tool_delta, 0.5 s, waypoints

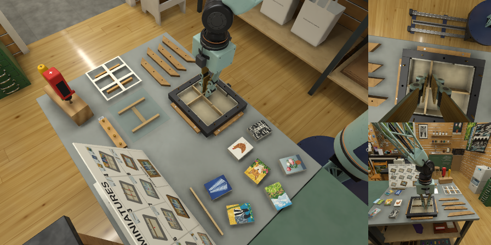R 99 726 580, 0 100 0, 63 0 -78, 12. Base. Camera 1583, 1 86 51, 100 -1 0

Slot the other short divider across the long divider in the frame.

R462544436500500479505
